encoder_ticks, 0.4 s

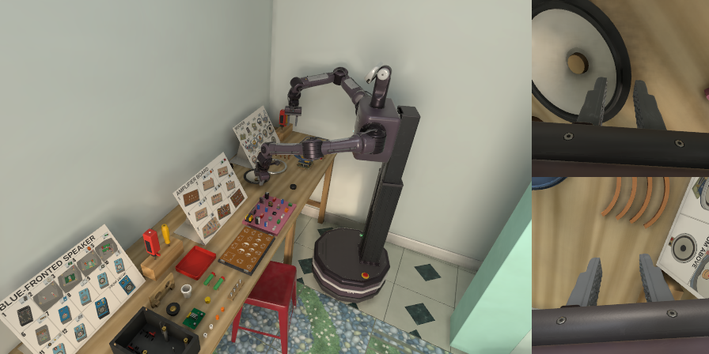R joints 124 56 -129 90 -80 18 -153, 508 -378 1012, 0 0 -100, 100 4 0, 39. L joints 88 23 -113 63 -48 16 -16, 637 105 854, 16 -31 -94, -44 83 -34, 28. Torso joints 744. Base. Camera 376 1658 1964, 12 -82 -57, -99 -16 3
3454,2684,584,3069,1139,2253,306,39,3050,2313,758,2764,1504,2225,1862,28,744,0,0,2048

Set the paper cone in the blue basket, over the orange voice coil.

3453,2683,585,3068,1139,2254,307,39,3039,2309,757,2757,1513,2221,1859,28,744,0,0,2048
